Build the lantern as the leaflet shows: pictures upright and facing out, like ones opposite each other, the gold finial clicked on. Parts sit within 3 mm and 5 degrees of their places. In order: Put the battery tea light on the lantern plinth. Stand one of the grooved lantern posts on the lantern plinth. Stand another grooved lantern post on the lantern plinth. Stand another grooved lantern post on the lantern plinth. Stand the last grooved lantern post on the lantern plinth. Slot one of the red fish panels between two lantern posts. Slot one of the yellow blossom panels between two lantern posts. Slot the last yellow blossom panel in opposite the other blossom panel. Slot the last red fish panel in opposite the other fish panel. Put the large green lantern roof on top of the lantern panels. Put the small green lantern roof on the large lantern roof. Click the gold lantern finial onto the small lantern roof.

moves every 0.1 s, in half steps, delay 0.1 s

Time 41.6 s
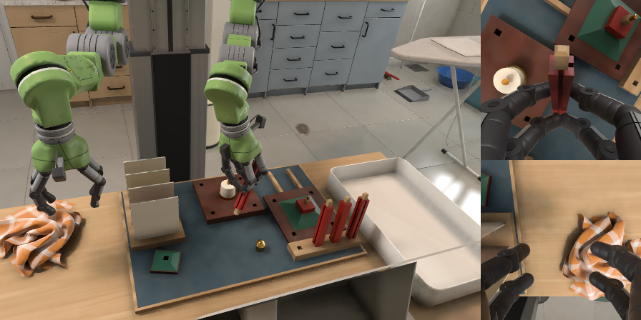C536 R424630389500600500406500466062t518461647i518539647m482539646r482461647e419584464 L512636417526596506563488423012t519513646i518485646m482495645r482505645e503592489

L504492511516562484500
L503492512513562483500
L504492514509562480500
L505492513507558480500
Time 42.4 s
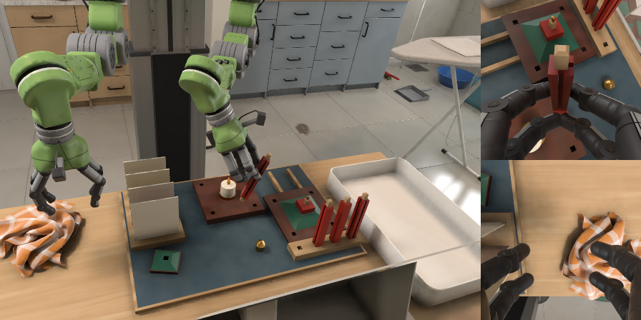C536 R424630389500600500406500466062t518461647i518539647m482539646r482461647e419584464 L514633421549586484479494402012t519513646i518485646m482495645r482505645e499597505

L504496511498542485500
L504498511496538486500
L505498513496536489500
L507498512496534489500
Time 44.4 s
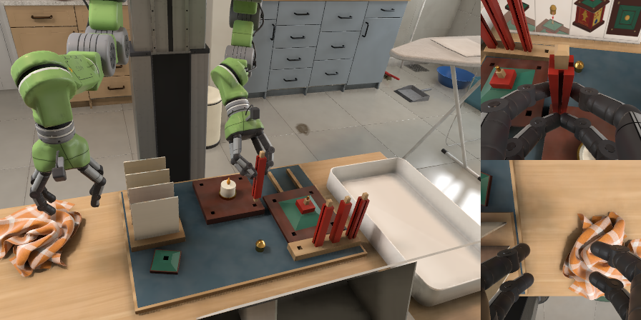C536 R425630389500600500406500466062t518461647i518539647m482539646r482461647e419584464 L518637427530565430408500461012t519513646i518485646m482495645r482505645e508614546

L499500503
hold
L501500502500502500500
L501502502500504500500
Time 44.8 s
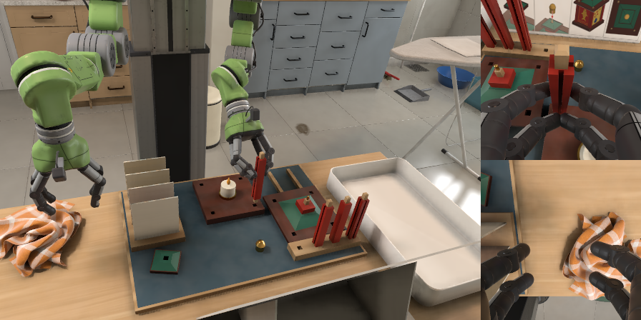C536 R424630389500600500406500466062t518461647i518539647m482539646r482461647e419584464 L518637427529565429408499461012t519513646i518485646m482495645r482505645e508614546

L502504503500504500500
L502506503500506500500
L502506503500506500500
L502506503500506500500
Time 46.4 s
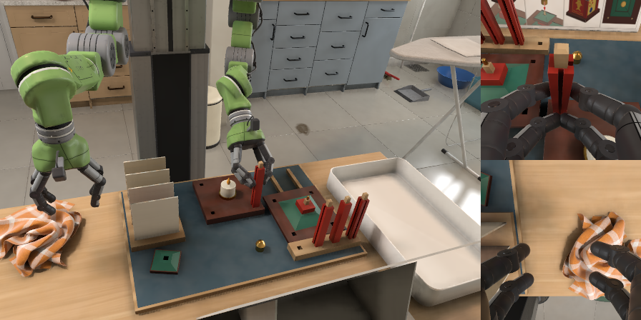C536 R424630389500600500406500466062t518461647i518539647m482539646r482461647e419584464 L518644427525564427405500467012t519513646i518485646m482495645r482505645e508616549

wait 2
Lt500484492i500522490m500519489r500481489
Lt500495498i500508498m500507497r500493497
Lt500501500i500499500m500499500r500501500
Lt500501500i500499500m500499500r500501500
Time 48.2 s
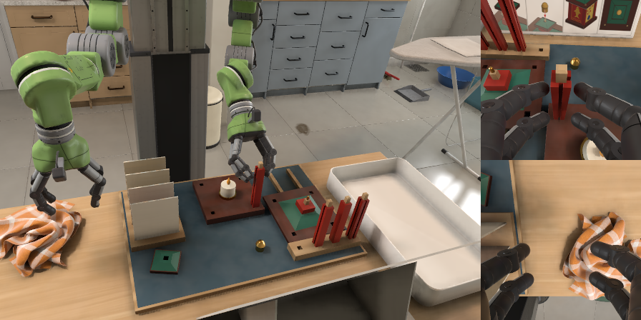C536 R425630389500600500406500466062t518461647i518539647m482539646r482461647e419584464 L518634428524565428405499467025t519521647i518480647m482480647r482520647e508613547

L501416502t500498500i500501500m500501500r500499500
L501424502t500497499i500504499m500504499r500496499
L504434500499500498500t500501501i500498501m500498501r500502501e499490475
L518442487489496493500
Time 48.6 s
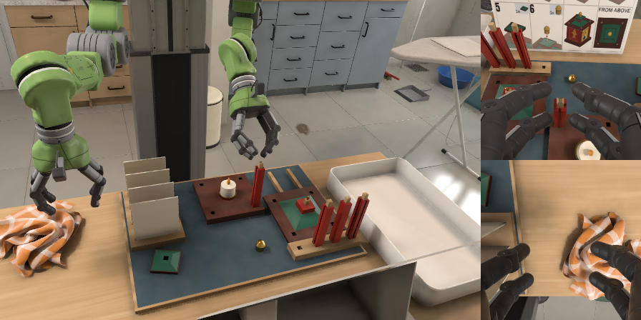C536 R425630389500600500406500466062t518461647i518539647m482539646r482461647e419585464 L518618427525564428405500468018t519518646i518483646m482484646r482516646e508609542

L535444472477492486500
L546436463470490481500
L550426463464490479500m500499500r500501500
L548418467462488479500
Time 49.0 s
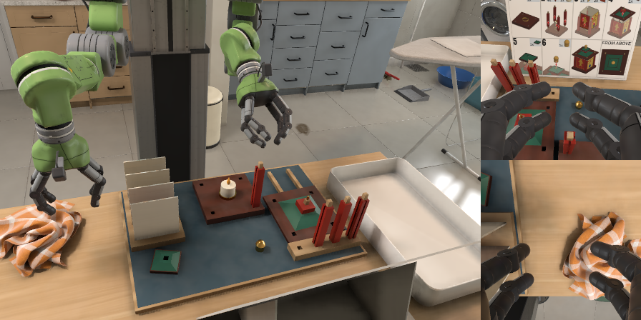C536 R425630389500600500406500466062t518461647i518539647m482539646r482461647e419585464 L527604421535548420408504462022t519519647i518481647m482482647r482518647e508611538

L545414471460488480500
L540410476457490482500
L534406482455492483500
L527402486453494484500
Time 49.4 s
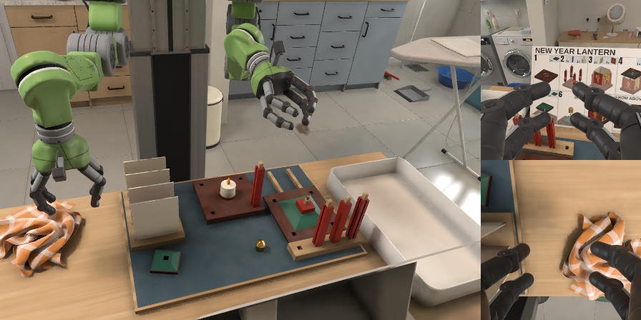C536 R425630389500600500406500466062t518461647i518539647m482539646r482461647e419585464 L536584414547517413412504453022t519519647i518481647m482481647r482519647e508613534

L520400490452496486500
L510400497451500487500
L498398501451506487500
L486400504449514488500
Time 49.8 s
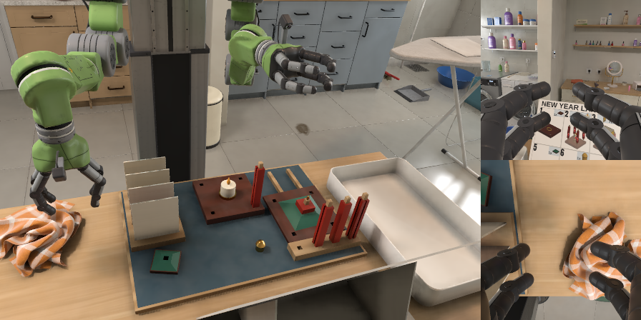C536 R425630389500600500406500466062t518461647i518539647m482539646r482461647e419585464 L540562412548482414413496452022t519519647i518481647m482481647r482519647e509616529

L473404505450522490500
L460416503454530490500
L448428498462536490500
L438448493473542493500
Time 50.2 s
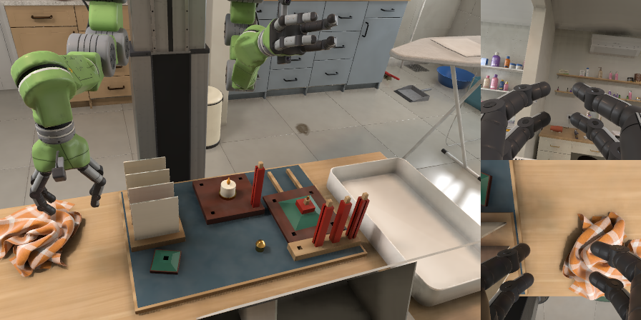C536 R425630389500600500406500466062t518461647i518539647m482539646r482461647e419585464 L533541412531450419405489470022t519519647i518481647m482481647r482519647e510618524

L436468489484546493500
L444488489494540494500
L454500490501534497500
L458510488506532499500e501430521
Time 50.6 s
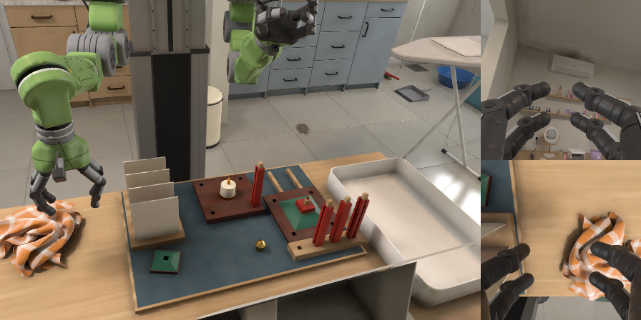C536 R425630389500600500406500466062t518461647i518539647m482539646r482461647e419585464 L520535408505442419400491500022t519519647i518481647m482481647r482519647e510603530

L461522481513530499500e504478500
L466536474522528498500e506496490
L469544472526526501500e506494490
L475556470534524503500e506492490
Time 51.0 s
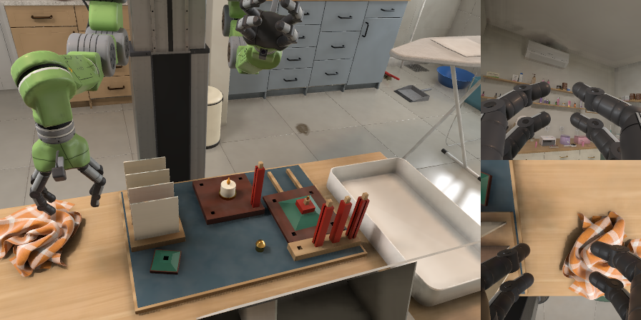C536 R425630389500600500406500466062t518461647i518539647m482539646r482461647e419585464 L511541403487452413402491520022t519519647i518481647m482481647r482519647e511600529

L482576466546522503500e507492484
L497590467553514503500e507492484
L512596470553506503500e506492483
L526594477553498503500e506492483
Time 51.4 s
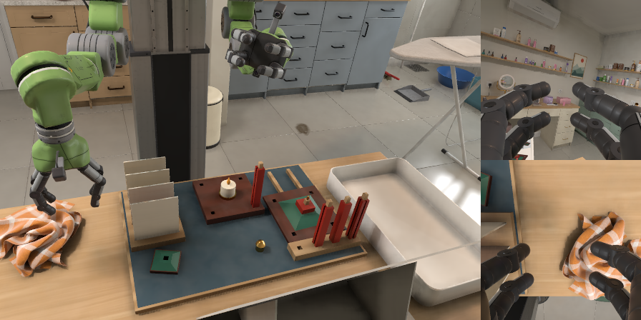C536 R424630389500600500406500466062t518461647i518539647m482539646r482461647e419584464 L508559396476481405406480527022t519519647i518481647m482481647r482519647e512599526

L536592486552492502500e509494483
L544590495551488500500e509498483
L550588503549486496500
L556582511547482493500
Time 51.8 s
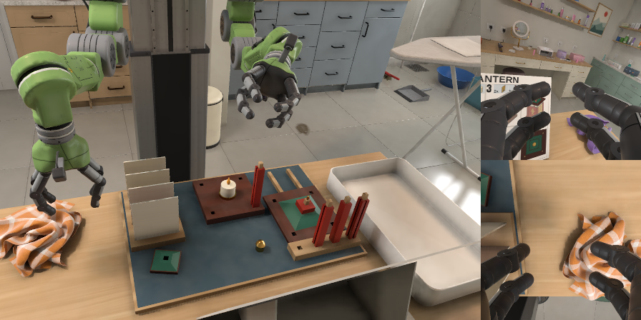C536 R425630389500600500406500466062t518461647i518539647m482539646r482461647e419585464 L516580392482518403405472512022t519519647i518481647m482481647r482519647e513598523

L559574516544480492500
L564570525543480491500
L568568532544480488500
L567560539543480486500
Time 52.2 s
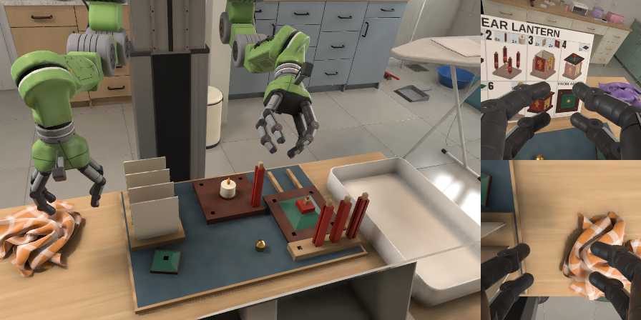C536 R424630389500600500406500466062t518461647i518539647m482539646r482461647e419585464 L530598397497549413403477490022t519519647i518481647m482481647r482519647e515595521

L567554546542480484500
L559542544536484486500
L546530538528488488500
L534518529520492490500
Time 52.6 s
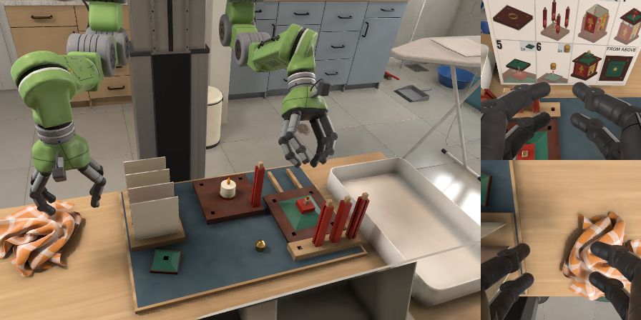C536 R425630389500600500406500466062t518461647i518539647m482539646r482461647e419585464 L544610406514571431404492473022t519519647i518481647m482481647r482519647e516593519

L525516522516494493500
L519528505510496494500
L514544485503498498500
L509550476
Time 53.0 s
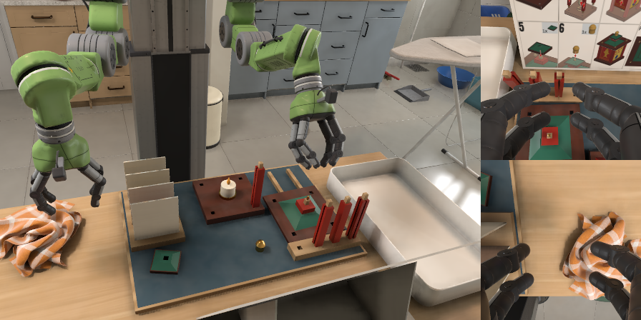C536 R425630389500600500406500466062t518461647i518539647m482539646r482461647e419585464 L550616409520577439405500469022t519519647i518481647m482481647r482519647e517594517

L506542478
L503526486
hold
L499498503
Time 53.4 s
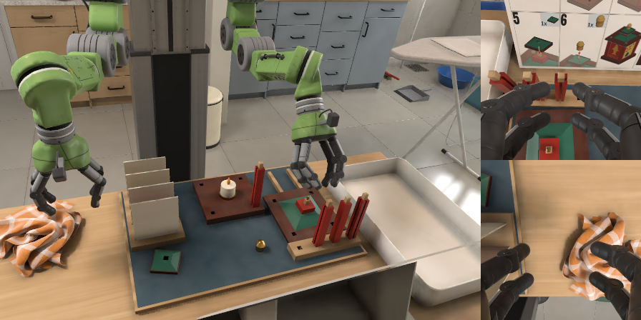C536 R425630389500600500406500466062t518461647i518539647m482539646r482461647e419585464 L551624404520577439405500469022t519519647i518481647m482481647r482519647e518595515

hold
hold
L503508493
L506522483
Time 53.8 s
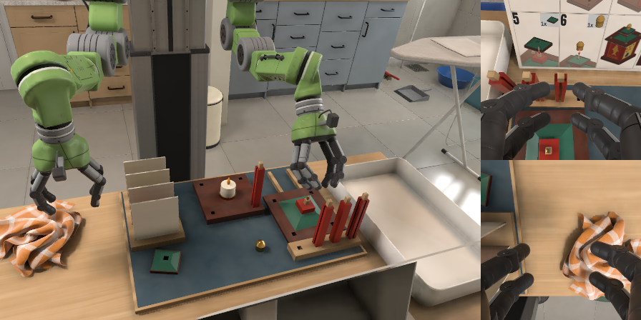C536 R425630389500600500406500466062t518461647i518539647m482539646r482461647e419585464 L551624404520577439405500469022t519519647i518481647m482481647r482519647e518595514

L507530477
L506534478499500498500
L503530486
L501528495
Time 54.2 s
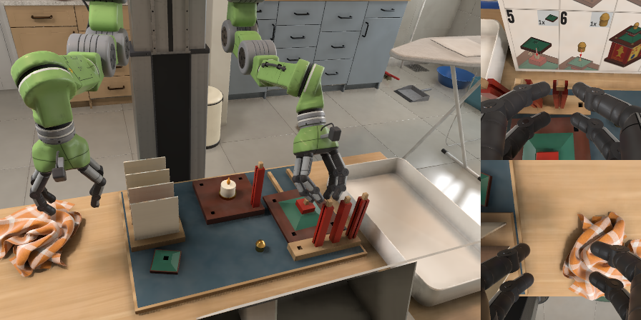C536 R425630389500600500406500466062t518461647i518539647m482539646r482461647e419585464 L552631399520577439405500469022t519519647i518481647m482481647r482519647e519597511

L502516499
L502506503
L502500503
hold
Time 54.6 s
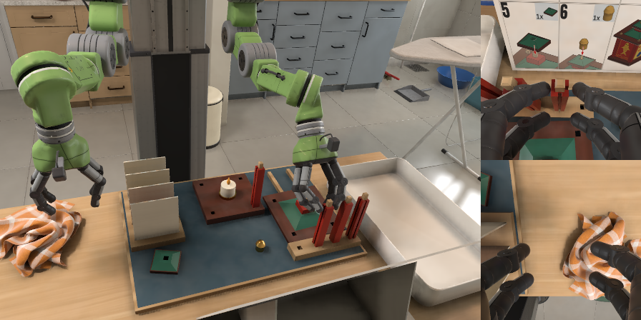C536 R425630389500600500406500466062t518461647i518539647m482539646r482461647e419585464 L553634399520576439405500469022t519519647i518481647m482481647r482519647e519598511

hold
Lt500496500i500504500m500504500r500496500
Lt500495500i500505500m500505500r500495500
Lt500495500i500505500m500505500r500495500
Lt499500500i500501500m500505500r500495500
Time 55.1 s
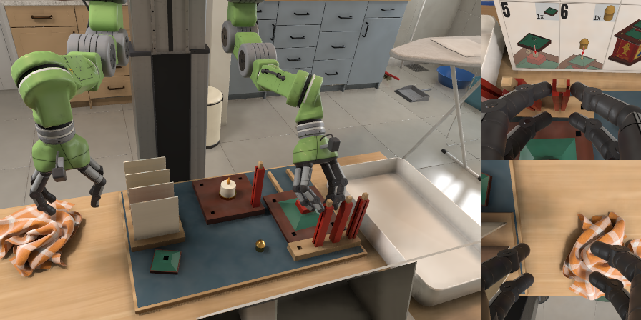C536 R425630389500600500406500466062t518461647i518539647m482539646r482461647e419585464 L553634399520576439405500469016t519516647i518484647m482485647r482515647e519598511

Lm500505500r500495500
Lm500505500r500495500
Lm500505500r500495500
Lm500505500r500495500
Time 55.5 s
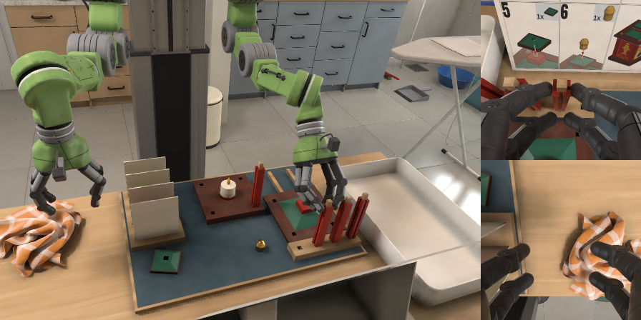C536 R425630389500600500406500466062t518461647i518539647m482539646r482461647e419585464 L553634399520576439405500469017t518516647i518484647m482490647r482510647e519598511

Lt500498499i500502499
Lt500490496i500514494m500511494r500489494
Lt500483493i500524489m500521488r500479488
L501494502t500480490i500530485m500526483r500474483
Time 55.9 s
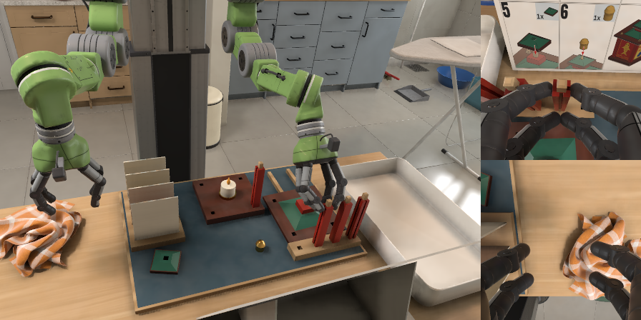C536 R425630389500600500406500466062t518461647i518539647m482539646r482461647e419585464 L553634399520576439405500469013t518515646i518486646m482494646r482506646e519598511

L501480502i500529485
L499464503t501480491e503494493
L499460503m500525485r500475485
L494460506500504500500
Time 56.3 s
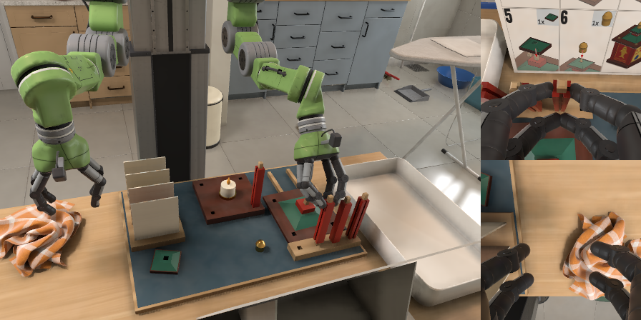C536 R425630389500600500406500466062t518461647i518539647m482539646r482461647e419585464 L553629399520576438405500469012t518514646i518486646m482495645r482505645e519597510

L482464509500516500500
L465472516500530500500
L444480524500546500500
L430484528500558500500
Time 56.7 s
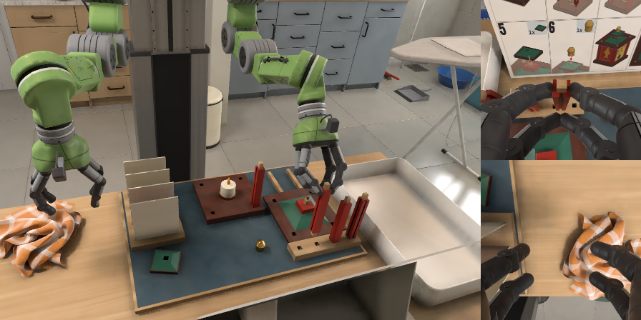C536 R425630389500600500406500466062t518461647i518539647m482539646r482461647e419585464 L547622400511576436401500484012t519514646i518486646m482495645r482505645e519595513

L428490527500566500500
L431494525501570502500
L434498523501570502500
L434500523501570502500
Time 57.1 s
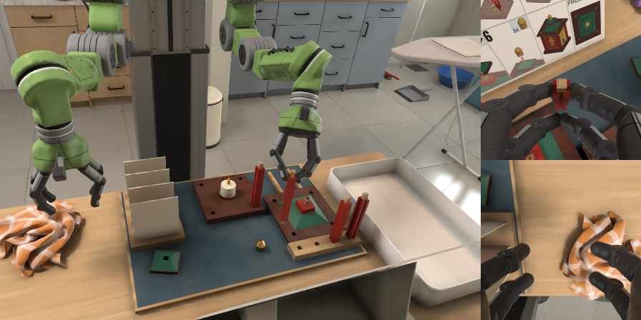C536 R424630389500600500406500466062t518461647i518539647m482539646r482461647e419585464 L531620406480576438405501532012t519514646i518486646m482495645r482505645e520594514

L433502524501570502500
L430502523501570502500
L425506523501570502500
L424510524501568502500
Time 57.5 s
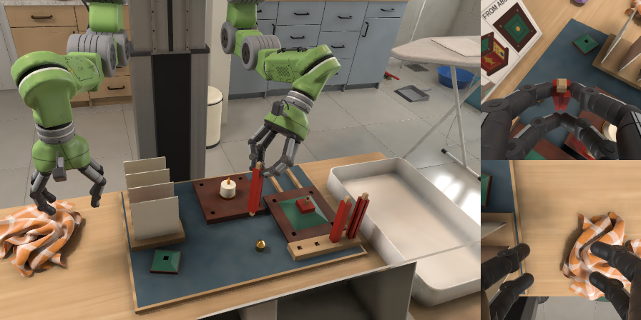C536 R425630389500600500406500466062t518461647i518539647m482539646r482461647e419585464 L515621411452576456433501574012t519514646i518486646m482495645r482505645e521591508

L424514524501560502500
L432518522500548500500i501528486
L452522517500526500500i501528486
L472518512t499480491i501528486
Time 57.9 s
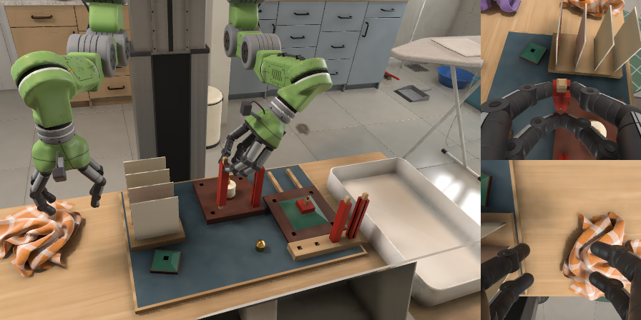C536 R425630389500600500406500466062t518461647i518539647m482539646r482461647e419585464 L500625415439577478467501594012t519514646i518486646m482495645r482505645e519590504

L489510509i502528486
Li502528486e502518492
Li502528486e503516489
Li502528485e504510491
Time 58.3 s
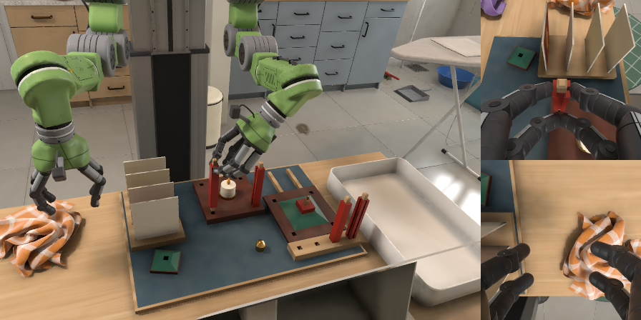C536 R424630389500600500406500466062t518461647i518539647m482539646r482461647e419585464 L497627417439576479468501595012t518514646i518486646m482495645r482505645e518592504

Li502528486e502508492
Lt500480490i502528486e502508492
Li502528486e502508492
Li502528486
L501504502503500501500i502528486
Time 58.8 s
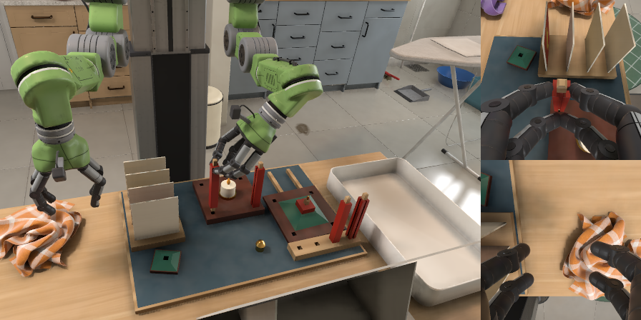C536 R424630389500600500406500466062t518461647i518539647m482539646r482461647e419585464 L497627416439576479468500595012t518514646i518486646m482495645r482505645e518592504

L501510502i502528486
L501510502503500501500i502528486
L501508502i502528486
L501508502i502528486
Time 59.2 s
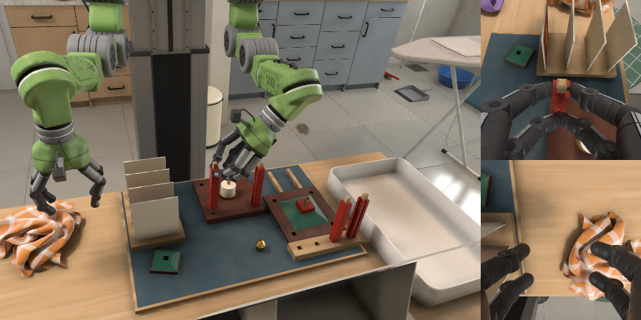C536 R425630389500600500406500466062t518461647i518539647m482539646r482461647e419585464 L498629416438576481468498595012t518514646i518486646m482495645r482505645e519592503

L500510504i502528486
L500510504i502528486
L501508502i502528486
L501508502i502528486
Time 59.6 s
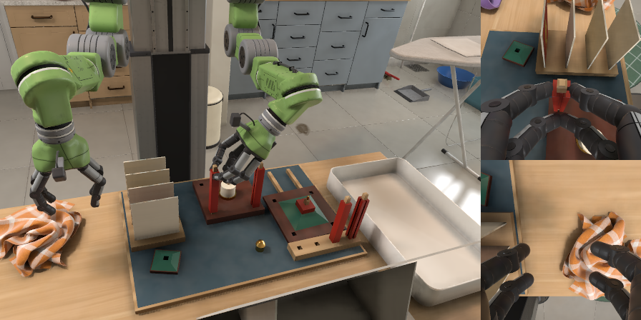C536 R425630389500600500406500466062t518461647i518539647m482539646r482461647e419585464 L498632416438576481468498595012t518514646i518486646m482495645r482505645e519593503

L499510503i502528486
L499508503i502528486
Li502528486
Li502528486
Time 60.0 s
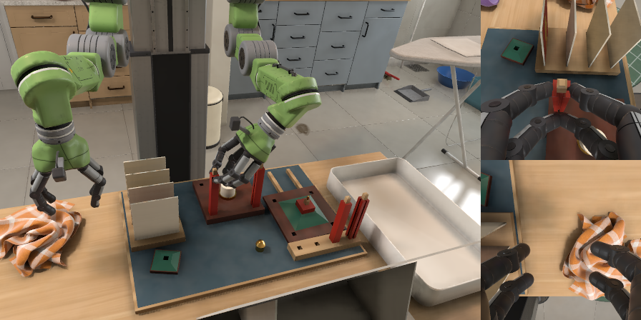C536 R425630389500600500406500466062t518461647i518539647m482539646r482461647e419585464 L498633416439576481468498595012t518514646i518486646m482495645r482505645e519594503

Li502528486
Li502528486
Lt500490495i501515494m500513493r500487493
Lt500501500i500501500m500501500r500499500
Li500499500m500499500r500501500
Lt500501500i500498500m500499500r500501500
Lt500501500i500498500m500499500r500501500
Lt500502500i500498500m500498500r500502500
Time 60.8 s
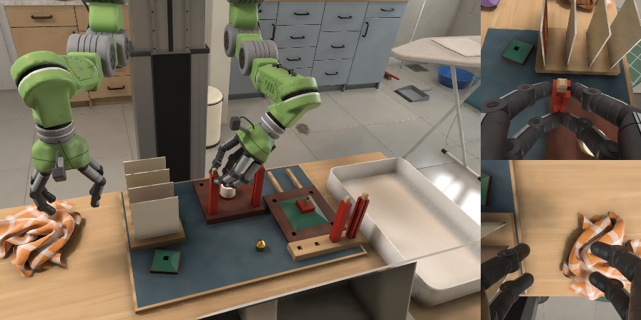C536 R425630389500600500406500466062t518461647i518539647m482539646r482461647e419585464 L498633416438576481468498595017t518516647i518483647m482493646r482507646e519594503

Lt500504500i500496500m500491500r500509500
Li500497500m500490500r500510500
Lt500501500i500499500
Li500501500m500495501r500505501
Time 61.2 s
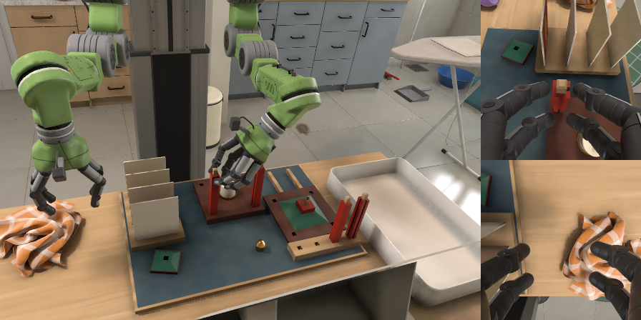C536 R425630389500600500406500466062t518461647i518539647m482539646r482461647e419585464 L498633416439576481468498595024t518520647i518480647m482484646r482516646e519594503

L502488503
L502468503
L499452503500496500500
L499446503500488500500
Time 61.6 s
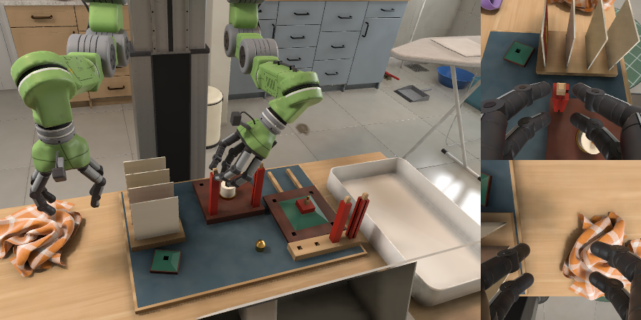C536 R425630389500600500406500466062t518461647i518539647m482539646r482461647e419585464 L498628416439577480467498594022t518519647i518481646m482481647r482518647e519591504

L507452503500482500500
L520462502498478501500
L542474501498468501500
L567480500500454500500
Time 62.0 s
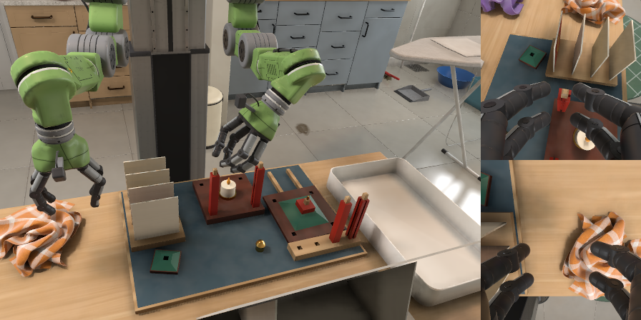C536 R424630389500600500406500466062t518461647i518539647m482539646r482461647e419585464 L502619416443576469450499587022t518519647i518481646m482481647r482518647e519590508

L583484499500442500500
L587490497500436500500
L586496496499432498500
L585498494499430498500
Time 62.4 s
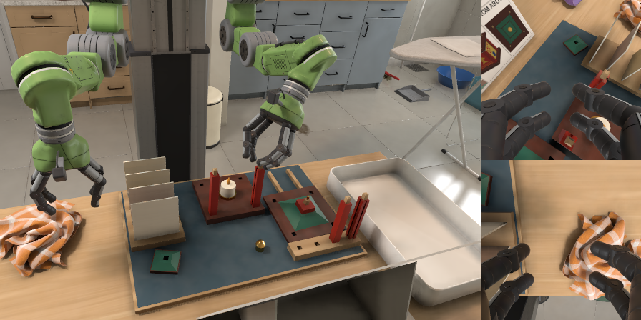C536 R425630389500600500406500466062t518461647i518539647m482539646r482461647e419585464 L521617414463576447417498555022t518519647i518482646m482481647r482519647e519592517

L585500494499430498500
L584502492499430498500
L585506491499432498500
L591506488499432498500
